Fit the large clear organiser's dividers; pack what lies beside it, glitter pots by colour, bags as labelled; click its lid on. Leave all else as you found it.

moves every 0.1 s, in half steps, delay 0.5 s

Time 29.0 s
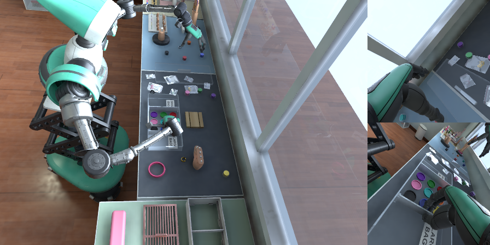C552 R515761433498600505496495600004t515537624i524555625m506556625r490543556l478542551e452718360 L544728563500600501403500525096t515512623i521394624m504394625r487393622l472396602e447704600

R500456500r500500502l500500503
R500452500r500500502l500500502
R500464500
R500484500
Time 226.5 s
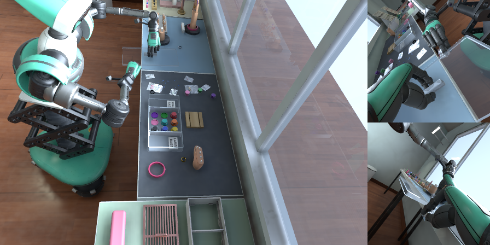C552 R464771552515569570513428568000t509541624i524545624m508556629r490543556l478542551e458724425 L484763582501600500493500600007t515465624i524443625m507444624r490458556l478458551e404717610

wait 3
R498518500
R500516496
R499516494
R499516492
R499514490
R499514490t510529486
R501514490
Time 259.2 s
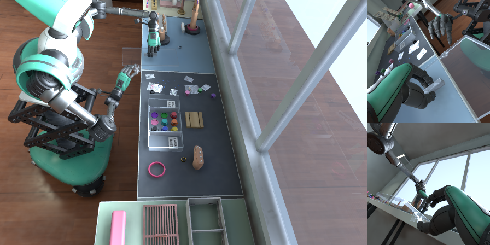C552 R459769540541523588510403521046t519517625i521581628m504576626r487605622l470565612e443744418 L484763581501600499493501600006t516464623i524442625m507443625r490457556l478458551e404717610

Rt544535486i503534491m500532503r499512496l497508501
Rt547555469i504551479m500555495r497522491l490531497
Rt524565456i504545476m501566478r496532482l487550486
Rt494555460i503528481m501551473r496529480l489551477
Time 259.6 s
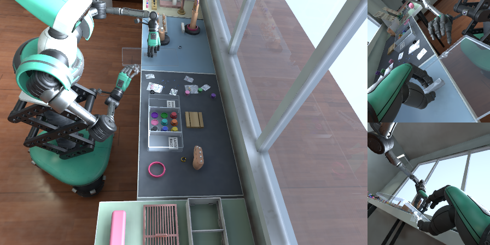C552 R459769540541523588509403521042t520520625i521581628m504573626r487605622l472560611e443744418 L484763581501600499493501600006t516464623i524442625m507443625r490458556l478458551e404717610

Rt485533475i501512490l496533480
Rt493512490i501503497m500508492l498514488
Rt496500502i501495505m500485512r500497503l499503497
Rt494490512i502487511m500429522r502457522l501484510
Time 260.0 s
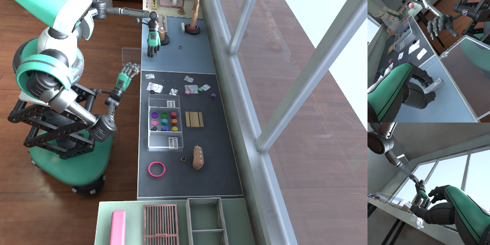C552 R459769540541523588509403521044t562549614i524612621m503603629r486616618l469568612e443744418 L484763581501600499493501600006t516464623i524442625m507443625r490458556l478458551e404717610

Rt485484518i503481514m501393490r506407507l511442512
Rt478482515i502478514m501409451r507400462l519421482
Rt479486509m501454440r505435442l516438456
Ri500490505l510474454
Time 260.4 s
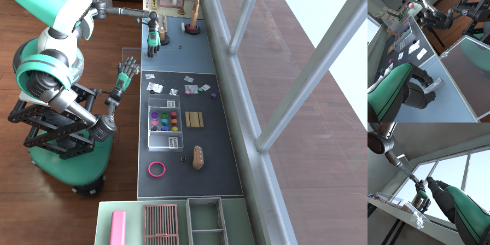C552 R459769540541523588509403521029t560602574i526639602m504652604r483644599l459618590e443744418 L484763581501600499493501600006t516464623i524442625m507443625r490457556l478458551e404717610

Rt495496500i500494502l503498476
Rt500497500m500500496r500501494
R500496500496500502500t500498501r500502495l501500497 L498516504
R500484496490500505500t500498501 L498502504
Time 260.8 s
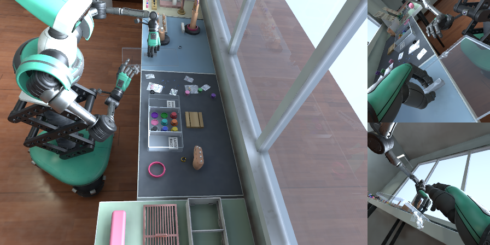C552 R459769540541523588510403521000t546588592i529621616m505549601r488555608l467563602e443744418 L484763581501600499493501600006t516464623i524442625m507443625r490458556l478458551e404717610

R501466492483502508500 L498488504
R503448486473502511500e511466447 L498472504
R502436482467500513500e515454444 L498456500
R510436483467500515500e522446456 L500446498
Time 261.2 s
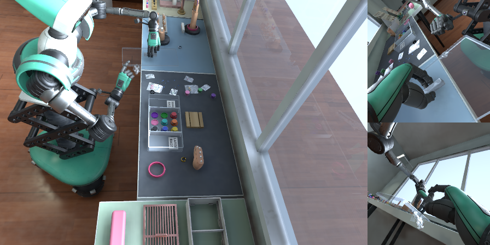C552 R459769540541523588509403521000t533580594i529610621m505540565r490536562l478537556e443744418 L484763581501600499493501600006t516464623i524442625m507443625r490458556l478458551e404717610

R523442488465498515500e536430475 L506448499
R538450496465498515500e552406493 L520454504
R547458504465498515500 L537466507
R551470507465498517500 L553480507
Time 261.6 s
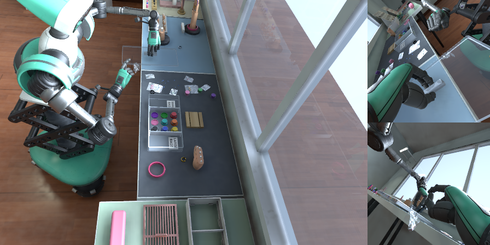C552 R459763538540536584515407533000t533578595i529609621m505540564r490538558l478537554e445741410 L484760582500600500493500600007t516465624i524443625m507443625r490457556l478458551e403716611

R551478507469498515500e543358534 L563494506t502483494i498508497
R547486506477498510500e530358543 L567500506500500500500
R545494504484500505500e516384541 L567502508
R545504504488500505500e507428533 L565502508
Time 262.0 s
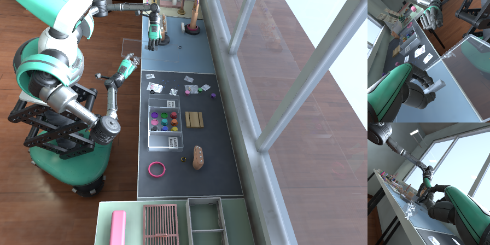C552 R464749535533562571525422557000t533578595i529609621m505540564r490538558l478537554e455719405 L487749583501600500493500600007t515465624i524443625m507443625r490458556l478458551e409716609

R545508504490500505500e502460526 L565500506
R543510506492498503500e502476522 L567500506
R541512506492498503500e502482524 L563502506
R541516506492498503500e502484526 L549510505
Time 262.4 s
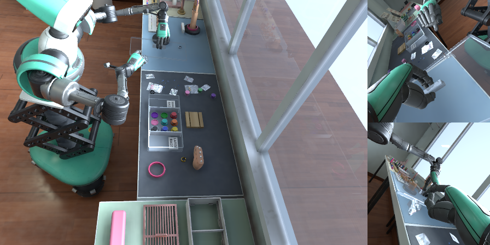C552 R474745537525577558530436571000t533578595i529609621m505540564r490538558l478537554e462692413 L500747585500600499492501600007t515465624i524443625m507443625r490457556l478458551e425720602

R541512508492500503500e500480526 L533512505
R539514506492498503500e501484528 L514508503
R541512506492498503500e501488528
R543514506492500503500e502498526
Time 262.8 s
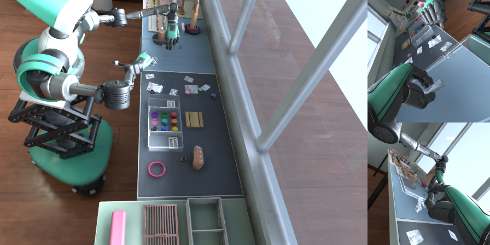C552 R482746538523581554531441575000t533578595i529609621m505540564r490538558l478537554e462686417 L513747586500600499492501600007t515465624i524443625m507443625r490457556l478458551e436717595

R541514506492500503500e502500526
R537514505492498503500e502502524 Lt503483494m499509496
R531508505e502504522
R514504503498500500500e501504512
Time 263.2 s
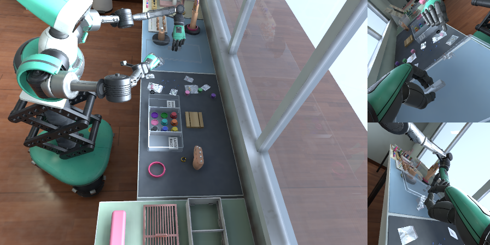C552 R491750539520584550532447578000t533578595i529609621m505540564r490538558l478537554e463683423 L521749587500600500492500600007t515465624i524443625m507443625r490457556l478458551e445712588

hold
hold
hold
L500498500
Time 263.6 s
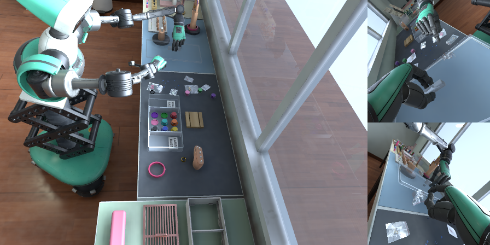C552 R500753540517588545532452582000t533578595i529609621m505540564r490538558l478537554e463683428 L521749587501600500492500600007t515465624i524443625m507443625r490457556l478458551e444713588

hold
R498496498
hold
R498498498
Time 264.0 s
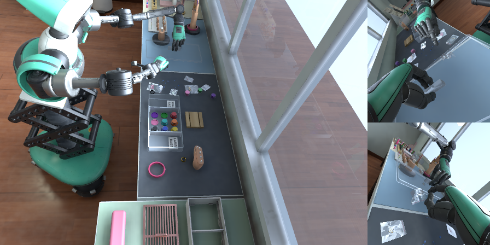C552 R502754540517588544532453582000t533578595i529609621m505540564r490538558l478537554e463683429 L521749587501600500492500600007t516465624i524443625m506443625r490457556l478458551e444713588

hold
hold
R500498516
R499498532
R498502540
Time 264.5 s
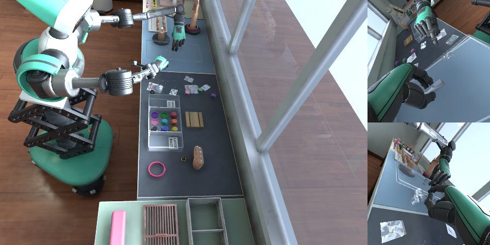C552 R502753540517588544532453582000t533578595i529609621m505540564r490538558l478537554e463683429 L521749587501600500492500600007t516465624i524443625m506443625r490457556l478458551e444713588

R496504541
R497508532
R498510522
R499512512
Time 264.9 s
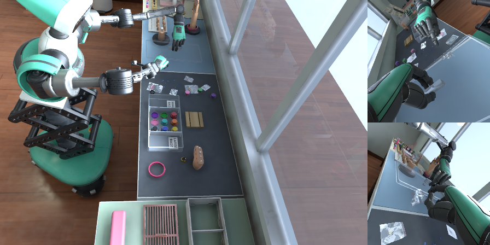C552 R502753542517588544532453582000t533578595i529609621m505540564r490538558l478537554e463683430 L521749587501600500492500600007t516465624i524443625m506443625r490457556l478458551e444713588

R499512506
R498508502
hold
hold
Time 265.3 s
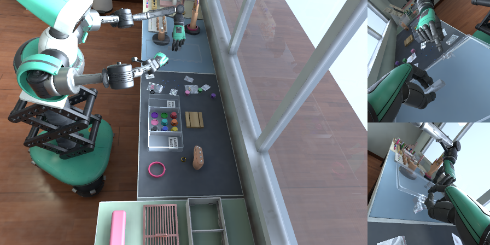C552 R501755550517588544532453582000t533578595i529609621m505540564r490538558l478537554e463683438 L521749587501600500492500600007t516465624i524443625m506443625r490457556l478458551e444713588

hold
hold
R500502498
R500504496
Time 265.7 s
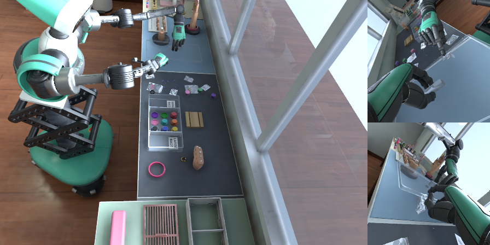C552 R501757552517588544532453582000t533578595i529609621m505540564r490538558l478537554e463686440 L521749587501600500492500600007t516465624i524443625m506443625r490457556l478458551e444713588

R499504492
R499502490
R501502488
R501500488
R499502490
R499502492
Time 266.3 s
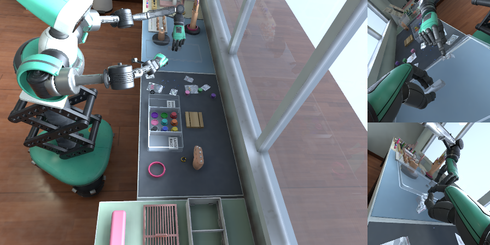C552 R501757551517588544532453582000t533578595i529609621m505540564r490538558l478537554e463686440 L521749587501600500492500600007t516465624i524443625m506443625r490457556l478458551e444713588

R499504492
R499506494
R500508496
R500508498
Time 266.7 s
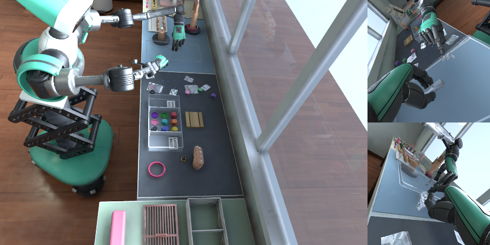C552 R501758549517588544533453582000t533578595i529609621m505540564r490538558l478537554e463687438 L521749587501600500492500600007t516465624i524443625m506443625r490457556l478458551e444713588

R500508500
R500510500
R500510500i499499501
R498510500
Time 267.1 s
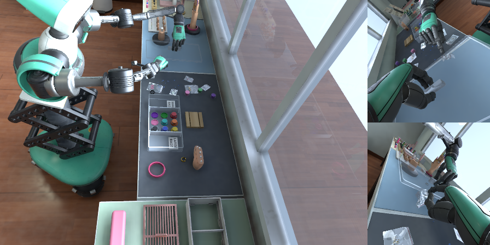C552 R501759547517588544532453582000t533578595i529609621m505540564r490538558l478537554e463688436 L521749587501600500492500600007t516465624i524443625m506443625r490457556l478458551e444713588

R498510498i499499501
R500510498
R500506498
hold
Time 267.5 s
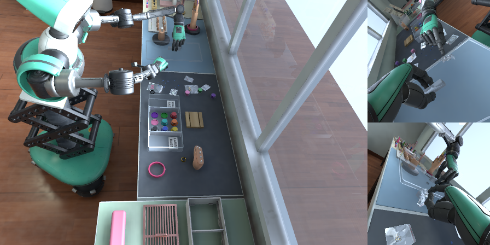C552 R502761547517588544533453582000t533578595i529610621m505540564r490538558l478537554e464689436 L521749587501600500492500600007t516465624i524443625m506443625r490457556l478458551e444713588

hold
Ri501498500
hold
R501494488
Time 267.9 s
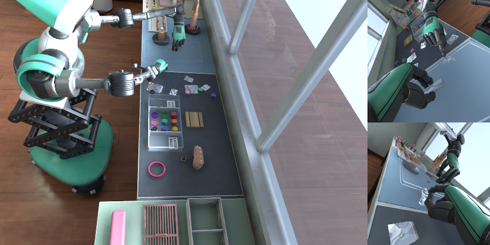C552 R502763547517588544532453582000t533578595i528610621m505540564r490538558l478537554e464692436 L521749587501600500492500600007t516464624i524442626m506443625r490457556l478458551e444713588

R502486474
R499480468502502500500 L498486500
R497474468506506501500i500501500 L498470498
R491468473514512503500 L498458500
R486462479522516504500 L498452500
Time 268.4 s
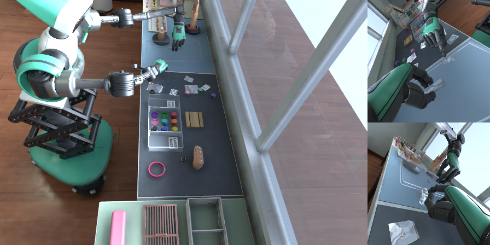C552 R502764547517588544533453582000t533578595i529610621m505540564r490538558l478537554e464692436 L521749587501600500492500600007t516464624i524442626m506443625r490457556l478458551e444713588

R480458484527518506500 L500448500
R480458484527520506500 L500448498
R485464485523518506500 L500452498
R489476489516512504500 L498458500i498508497m499509494
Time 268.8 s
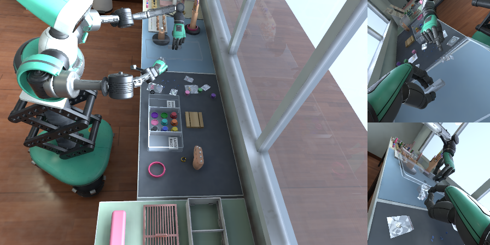C552 R501759540518587546535450579000t533578595i529609621m505540564r490538558l478537554e464688430 L521746587501600500492500600007t516464624i524442626m506443625r490457556l478458551e444712589

R493486495508506501500 L498472500
R496494500504502500500 L500488500
L500496500
R500500500
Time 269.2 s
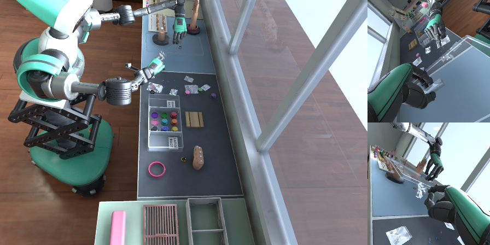C552 R498749537523577560549438561000t533578595i529610621m505540564r490538558l478537554e463688420 L520734587501600500492500600007t516465624i524442626m506443625r490457556l478458551e446707588

hold
hold
Rt500494508i499499501m500499505 Lm500508496
Rt497472524i497498502m500501526r500500501l500501501
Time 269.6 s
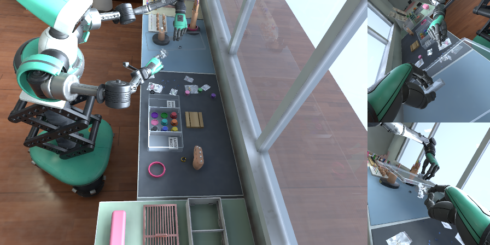C552 R497748536525574562551435557000t533578595i529610621m505540564r490538558l478537554e463689419 L520731587501600500492500600007t516465624i524442626m506444624r490457556l478458551e447705588

Rt490436532i495494504m500526553r500500502l500500501
Rt488427523i496496503m501559555r500501505l500501504
Rt486437507l501501503
Rt490464496i499500500m501538510
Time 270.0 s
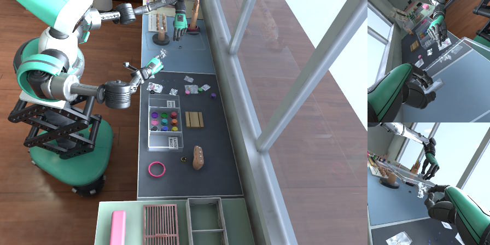C552 R497748536525574562551435557000t533578595i529610621m505540564r490538558l478537554e463689419 L520731587501600500492500600007t516465624i524442626m506443624r490457556l478458551e447705588

Rt493482496m501519500r500500502l501500501
Rm500511499r500501502l500500501
hold
Rm500503500l500501501 Lt501484494
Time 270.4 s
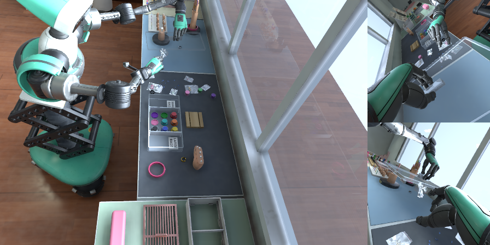C552 R497748536525574562550435557061t524514628i525606624m505575623r490538562l478538556e463689419 L520731587501600500492500600007t516465624i524442626m506443624r490457556l478458551e447705588

R498498500500502502500t500503501i500496501m500496500r500501501
R498498500504504504500t500509501i500490501m500489500
R498498500511508507500t500514501i500489500m500488500
R498498500517516514500t500513500m500488500e502522500
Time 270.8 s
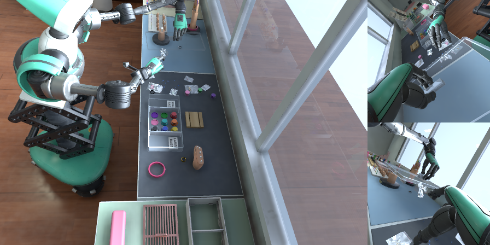C552 R497748536525574562550435557096t515488623i524605625m506605625r490539565l478538559e463689419 L520731587501600500492500600007t516465624i524442626m506443624r490457556l478458551e447705588

R496498502522520518500t500511500i500492499m500489500
R496498504524520518500t500503500i500499500m500497500
R496498502524520518500t500503500i500499500m500499500
R496498502524522518500t500503500i500496500m500498500
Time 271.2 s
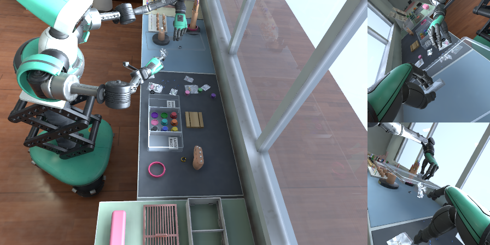C552 R497748536525573563553435555089t515494624i524597627m506599625r490540566l478539559e463689419 L520731587501600500492500600007t516465624i524442626m506443624r490457556l478458551e447705588

R496498504524522518500t500506500i500496500
R496500504524520518500t500510500i500495500m500494499r500500497l501500498
R496498504524520518500t500501500i500498500m500499500r500500501l501500500 Lt500483494m499508497
R497498506524520520500t500498500i500499500r500500501e495534515
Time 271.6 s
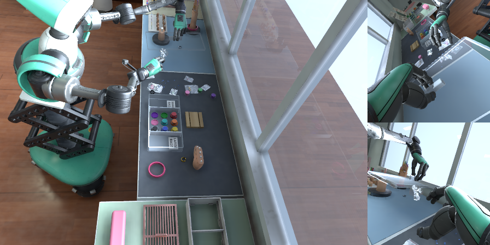C552 R496747537525565572569436533070t515505624i524590625m506589625r490540566l478539559e463697418 L520731587501600500492500600007t516465624i524442626m506443624r490457556l478458551e447705588

R497500508524518520500
R499500510526516522500l500500501
R499502512526514524500e489552511
R499500514524514524500t500499500e485562509
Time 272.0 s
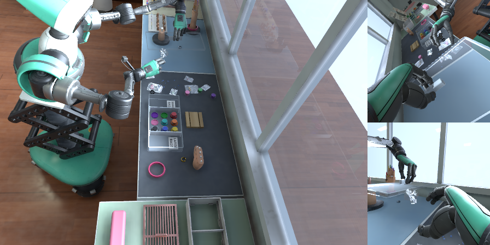C552 R496747538528556578580441513058t515512624i524586625m506585625r490540564l479539558e463703419 L520731587501600500492500600007t516465624i524442626m506443624r490457556l478458551e447705588

R499502514524514524500e479566510
R502502516524514522500e477562514
R502502516524512522500e478552520
R500502516524512522500e476552520
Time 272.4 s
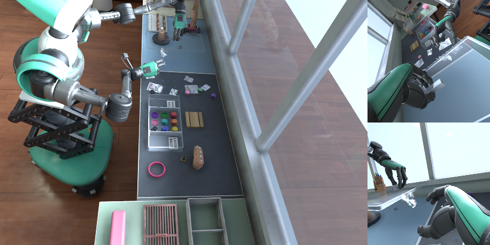C552 R496747540531546583589454493061t515509624i524585625m506586625r490540566l479539560e462711422 L520731587501600500492500600007t515464624i524442626m506443625r490457556l478458551e447705588

R502502516524512520500e474550523
R501502512518510516500e482536518
R499500508511506511500
hold
